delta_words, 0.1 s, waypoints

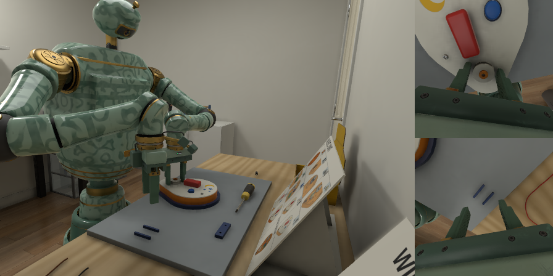R -134 263 577, 0 100 -1, 48 -1 -88, 56. L -104 325 835, 0 100 0, -80 0 -59, 47. Base. Camera 1150, 1 19 98, 100 -4 0

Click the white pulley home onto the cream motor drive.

R left 1 up 1 L up 15 tipaway 1 B500500500
